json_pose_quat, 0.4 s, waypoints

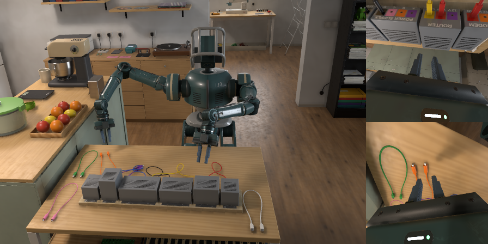R 330 -579 86, 27 11 -96, -51 86 -5, 25. L 700 -12 197, 60 -15 -79, 24 97 -1, 25. Base. Camera 1988 46 1020, -89 -10 -44, -9 100 -4
{"right": {"position": [0.330, -0.579, 0.086], "rotation": [0.144, -0.265, 0.953, 0.016], "gripper": 0.025}, "left": {"position": [0.700, -0.012, 0.197], "rotation": [0.324, 0.114, 0.938, -0.043], "gripper": 0.025}, "base": [0.000, 0.000, 0.000]}

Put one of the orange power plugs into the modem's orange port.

{"right": {"position": [0.315, -0.594, 0.085], "rotation": [0.135, -0.205, 0.969, 0.031]}, "left": {"position": [0.700, -0.012, 0.196]}}
